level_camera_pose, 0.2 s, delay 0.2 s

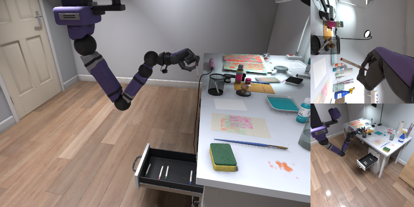R 194 306 930, 66 35 -67, 72 -54 43, 0, tips 18 38 104, 20 56 103, 7 32 73, -8 29 66, -17 31 58. Base. Camera 803, -1 47 88, 100 2 0
R549577483566535433572446543000t500500500i500500500m500500500r500500500l500500500 B500500500

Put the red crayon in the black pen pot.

R564573490569526432572469562000t501504498i501497498m500500501r500500498l501500501
